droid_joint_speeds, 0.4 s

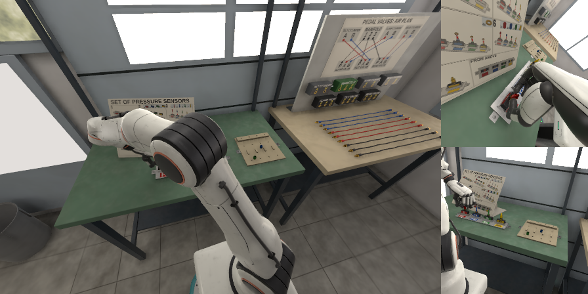R joints -39 27 87 -64 104 94, 560 248 914, -1 1 -100, 18 -98 -1, 7, tips 24 46 155, 25 87 156, 9 61 104, -14 58 91, -30 56 83. Torso joints 422. Base. Camera 20 134 1492, 68 -21 -70, -30 -95 0

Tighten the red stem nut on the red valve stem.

[0.05, -0.62, 0.86, 0.12, -1.57, -0.65, 0.95, 0.000, 0.000, 0.000, 0.000, 0.000, 0.000, -0.002, 0.000, 0.002, 0.001, -0.003, 0.003, -0.002, -0.003, 0.004, 0.000, 0.000, 0.000, 0.000]
